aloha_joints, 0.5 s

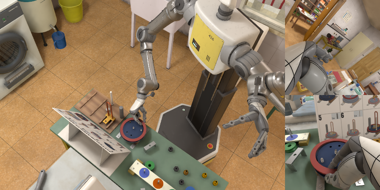R joints 19 32 -73 98 -11 -33 108, 471 15 863, -7 62 -79, 100 5 -4, 4, tips 16 35 134, 18 61 136, 7 49 67, -11 47 60. L joints -13 78 69 143 -133 106 -44, 398 520 1517, 97 9 -22, 10 -99 5, 104, tips 9 10 133, 25 -112 135, 6 -113 135, -11 -113 131. Torso joints 930. Base. Camera 890 697 2363, -29 -47 -83, -87 48 3
[-0.222, 1.365, 1.211, 2.504, -2.321, 1.856, -0.773, 1.00, 0.009, 0.010, 0.133, 0.025, -0.112, 0.135, 0.006, -0.113, 0.135, -0.011, -0.113, 0.131, 0.336, 0.566, -1.278, 1.707, -0.200, -0.578, 1.885, 0.03, 0.016, 0.035, 0.134, 0.018, 0.061, 0.136, 0.007, 0.049, 0.067, -0.011, 0.047, 0.060, 0.930, 0.000, 0.000, 0.000]

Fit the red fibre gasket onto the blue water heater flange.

[-0.223, 1.363, 1.211, 2.505, -2.323, 1.855, -0.772, 1.00, 0.009, 0.010, 0.133, 0.025, -0.112, 0.135, 0.006, -0.113, 0.135, -0.011, -0.113, 0.131, 0.362, 0.582, -1.293, 1.734, -0.161, -0.602, 1.888, 0.00, 0.020, 0.066, 0.121, 0.023, 0.031, 0.121, 0.007, 0.049, 0.067, -0.011, 0.047, 0.060, 0.931, 0.000, 0.000, 0.000]
